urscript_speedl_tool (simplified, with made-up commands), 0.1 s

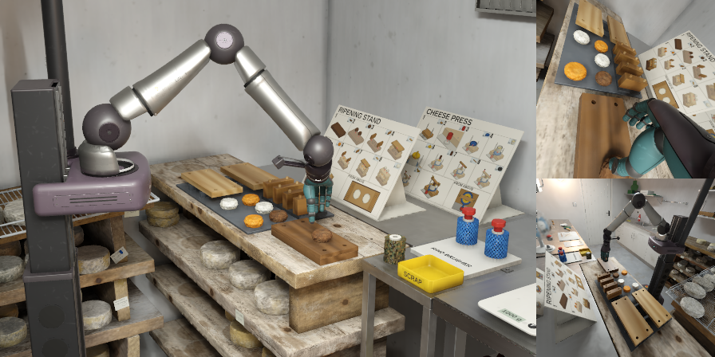R 116 677 1842, 1 100 0, 6 0 100, 64, tips 15 7 124, 21 87 126, 4 86 125, -12 87 122, -28 89 109. Base. Camera 768, 0 30 95, 100 0 0

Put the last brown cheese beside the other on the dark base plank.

speedl(in_tool([0.098, 0.195, -0.021, 0.01, 0.00, -0.41]), a=5)
rq_move(83)
set_thumb([0.000, 0.000, 0.000])
set_index([0.000, 0.000, 0.000])
set_middle([0.000, 0.000, 0.000])
set_ring([0.000, 0.000, 0.000])
set_little([0.000, 0.000, 0.000])
set_base([0.000, 0.000, 0.00])
